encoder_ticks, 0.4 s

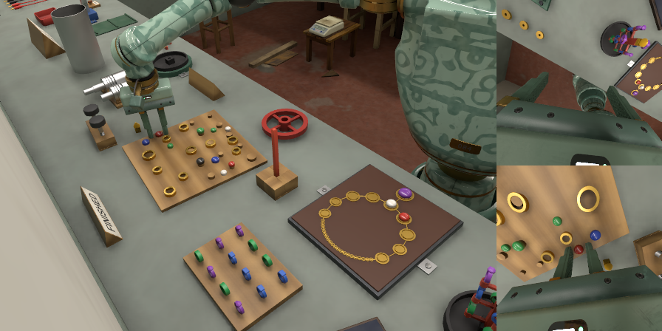R joints 94 78 -95 68 122 -95 -32, 449 -621 882, 0 0 -100, 77 -64 0, 25. L joints 120 51 -90 108 152 -127 104, 457 242 1087, 0 0 -100, 0 -100 0, 110. Torso joints 276. Base. Camera 944 49 1450, -58 -47 -66, -57 82 -8
3120,2937,965,2819,3436,967,1683,25,3418,2632,1029,3278,3781,606,3226,110,276,0,0,2048

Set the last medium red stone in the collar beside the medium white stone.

3119,2939,965,2822,3435,968,1684,10,3418,2632,1029,3278,3781,606,3226,110,276,0,0,2048
